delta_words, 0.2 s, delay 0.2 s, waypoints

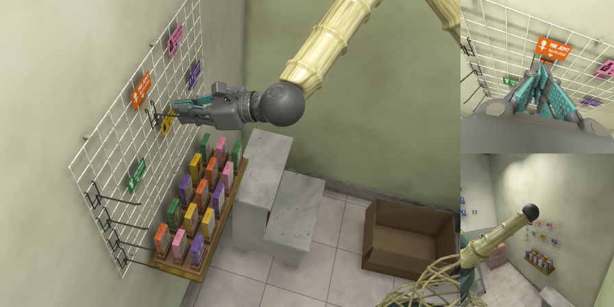R -102 688 669, -88 38 28, 31 0 95, 3. Base. Camera 1301, 0 78 63, 100 0 0

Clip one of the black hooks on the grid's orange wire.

R left 8 down 16 away 34 tipright 1 close 2 B501500500
